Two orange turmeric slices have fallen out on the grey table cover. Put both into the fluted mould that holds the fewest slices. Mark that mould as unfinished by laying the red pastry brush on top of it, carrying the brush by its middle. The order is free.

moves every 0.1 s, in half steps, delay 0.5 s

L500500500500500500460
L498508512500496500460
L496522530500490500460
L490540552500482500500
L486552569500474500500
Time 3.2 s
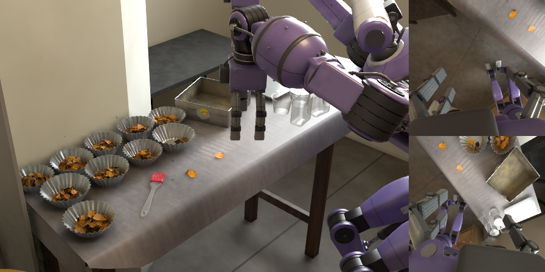C531 R526647645500600500499500600128e575615707 L521659534500600500499500600128e574616472

L485560579500472500460
L486562582502470501460e449496548
L485562584502470501460e449494554
L485560584502470501500
L485562584502470501500
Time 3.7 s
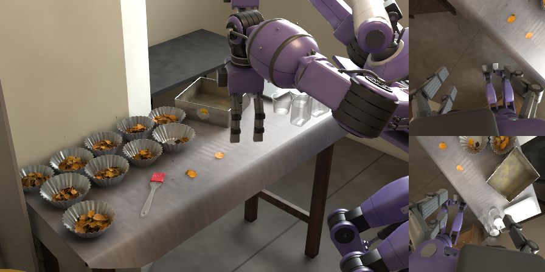C531 R526647645500600500499500600128e575615707 L519665543500600500488500599114e570616475

L483562583501470503500
L485562584501470503500
L485562584502470501500e453514574
L483562583502470501500e456518578
L483562583501470503500e459522579
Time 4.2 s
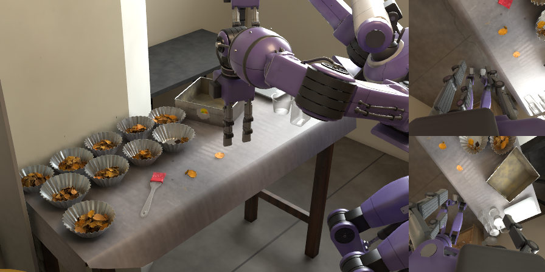C531 R526647645500600500499500600128e575615707 L515683566501600500460501592044e555616490

L485566579502470501500e464526578
L486568576502470501500
L487568566501472503500
L488566551501478503500
L492554535502486501500
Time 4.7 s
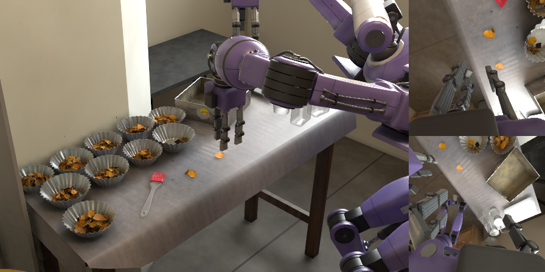C531 R526647645500600500499500600128e575615707 L511700590500600500435501576044e540620510

L495540521
L496522511
hold
L500500500
hold
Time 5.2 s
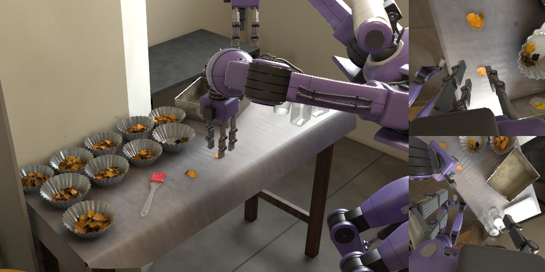C531 R526647645500600500499500600128e575615707 L508719608501600500418501558044e532630530

hold
L500502500
L500508500
L499510502
L499510502499500502500
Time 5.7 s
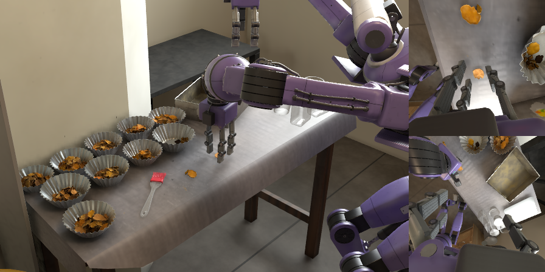C531 R526647645500600500499500600128e575615707 L508723610500600500418500557044e531633534

L502510501
L502512501e500498506
L500512500
L500500500
hold
hold
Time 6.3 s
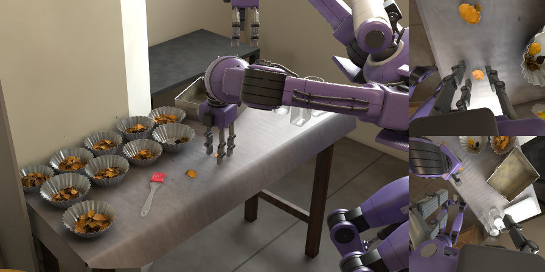C531 R526647645500600500499500600128e575615707 L507725610500600500418500557044e530634534

hold
hold
hold
L500502500500500500485
L500504500500500500480
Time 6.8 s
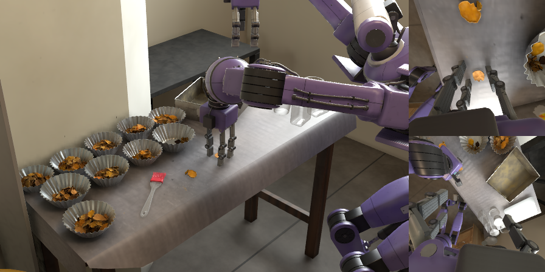C531 R526647645500600500499500600128e575614707 L508726610500600500418500557044e530634535

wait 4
L498504499500498500494
hold
hold
L500502500500500500506
L500492500
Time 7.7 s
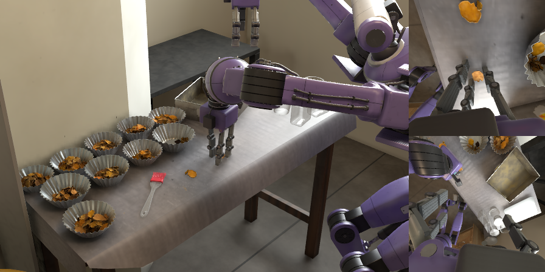C531 R526647645500600500499500600128e575614707 L508726610500600500418500557028e530634535

L500478500
L499462502
L499458502
L500472500
hold
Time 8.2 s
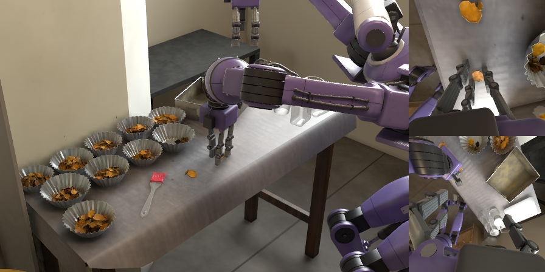C531 R526647645500600500499500600128e575614707 L508726610500600500417500556025e530634535

hold
hold
hold
L487482508500498500500
L469466517500494500500
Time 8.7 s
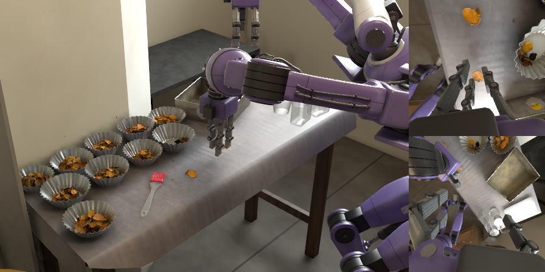C531 R526647645500600500499500600128e575614707 L508718610500600500417500556025e531630533

L445462529499490502500
L425468539499486502500
L412480545500486500500e497514575
L411494547500486500500
L412502545499486504500
L419508543501486504500
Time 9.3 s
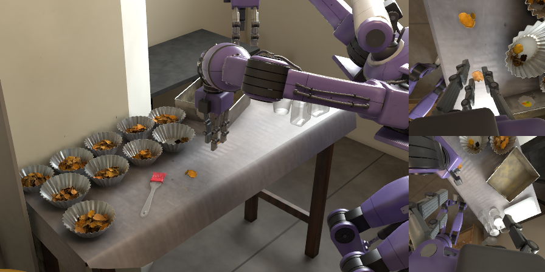C531 R526647645500600500499500600128e575614707 L503713613500600500416500554026e531630535

L437514533501490503500
L457518521
L477514511499498504500
hold
hold
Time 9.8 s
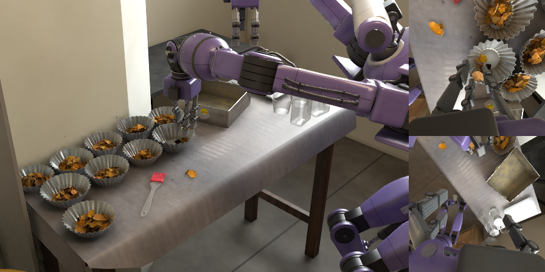C531 R526647645500600500499500600128e575615707 L479710625501600499409501542026e531636557

hold
L500526500
L499550502500500500512
L499544502
L499522502
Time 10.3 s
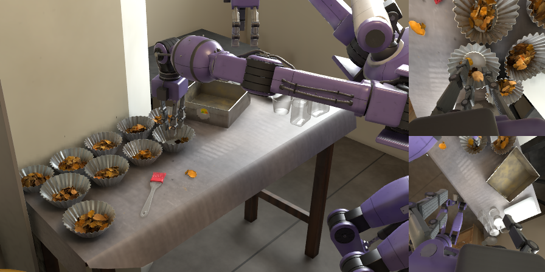C531 R526647645500600500499500600128e575615707 L471713629500600499408500538026e534645573

hold
hold
hold
hold
hold
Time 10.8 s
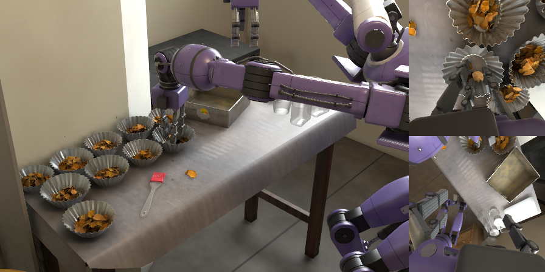C531 R526647645500600500499500600128e575615707 L471721629500600499408500538026e534649573

L500500500
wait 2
L501478498
L503456492
L511442470500494500500e490444445
L522446444502490501507e482430407
L530464421503488499500
L536488409501488498500
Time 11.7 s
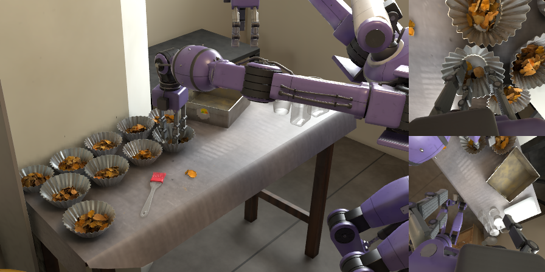C531 R526647645500600500499500600128e575615707 L471721629500600499408500538038e534650573

L538500403501488498500
Re498500499 L538508403501488498500e508476393
L536524409499486496500e512488405
L533538418499486496500e511502421
L525552435499490497500e511508440
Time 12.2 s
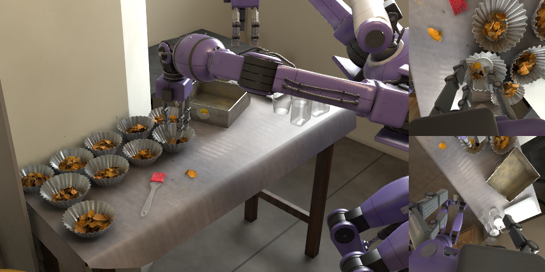C531 R526647645500600500499500600128e575615707 L476709618499600500405499532038e530636555

L519552454501492498500
L513542469
L507530479
L503516491
hold
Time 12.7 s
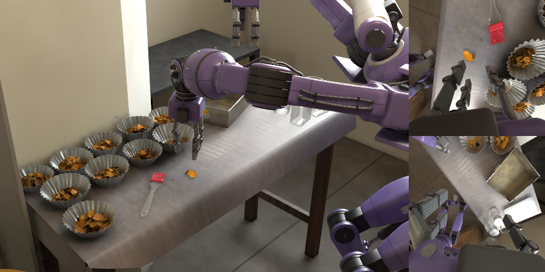C531 R526647645500600500499500600128e575615707 L486713593499600500402499520045e532631526

hold
hold
L499508502
L497514503497498501500
L497516503
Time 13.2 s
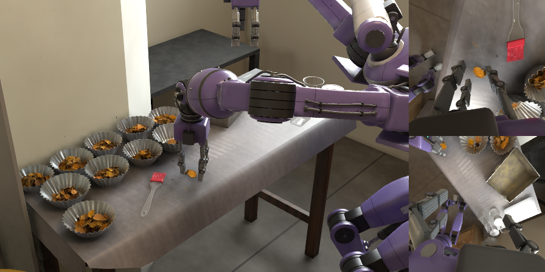C531 R526647645500600500499500600128e575615707 L489723585500600501401500517045e533634518

L499512502500500500481
L501508498
L501504498
L500504500
hold
L497504501500500500492
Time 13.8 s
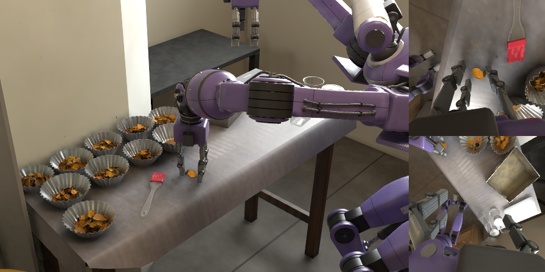C531 R526647645500600500499500600128e575615707 L488725586500600500401500516045e533635520

hold
hold
L501502498500500500503
L501496498
L500486500
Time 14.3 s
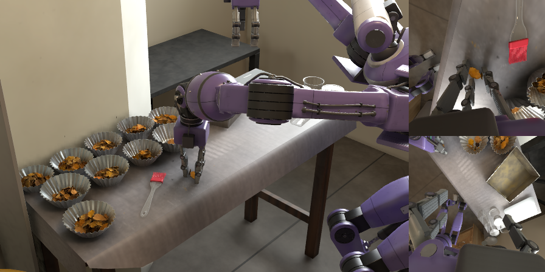C531 R526647645500600500499500600128e575615707 L489726585500600500401500516026e533636520

L499470502
L500456500
L500462500
L500482500
hold
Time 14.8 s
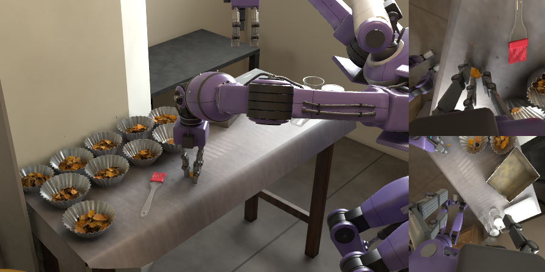C531 R526647645500600500499500600128e575615707 L488726585500600500401500516019e533636520

hold
hold
hold
L501512492500488500521e499498497
L500522483500476500500e500500494
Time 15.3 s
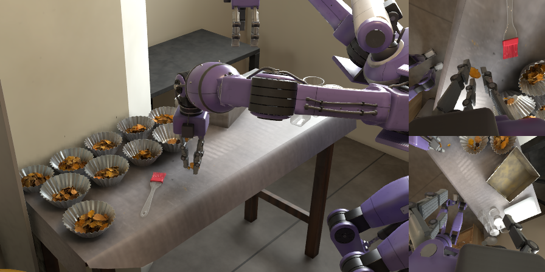C531 R526647645500600500499500600128e575615707 L488718585500600500401500516021e534632519

L500522481500476500500
L502518484499482502500
L501510492
L499502497500498500500
hold
hold
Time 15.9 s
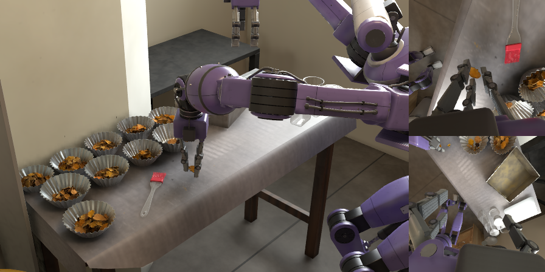C531 R526647645500600500499500600128e575615707 L488721584500600500400500507021e534632518

hold
hold
L510500495500494500494
L519500488500490500500
L520498486500492500500
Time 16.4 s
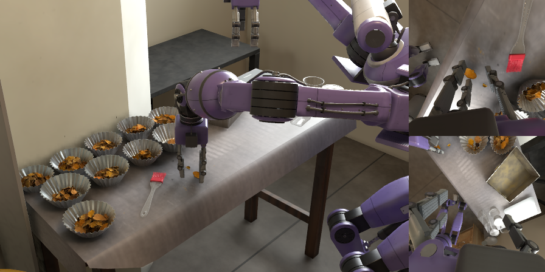C531 R526647645500600500499500600128e575615707 L488723581500600500400500499042e534633516

L517498489500494500500
L508500494501496498500
L503502497
hold
L500500500
hold
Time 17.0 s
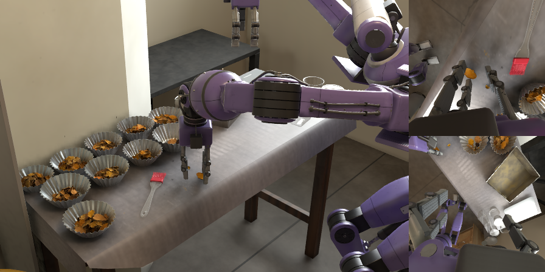C531 R526647645500600500499500600128e575615707 L491723579500600500400499494040e535632513

hold
L508500494
L515500488499500502500
L515500486
L512500489
L506500494
